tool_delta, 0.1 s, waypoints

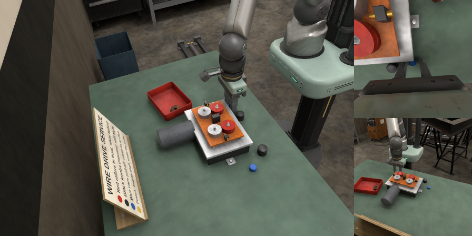R 110 630 658, 0 100 0, -30 0 95, 32. Camera 648, -8 71 70, 99 12 0

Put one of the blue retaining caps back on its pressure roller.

R500500503500500500500
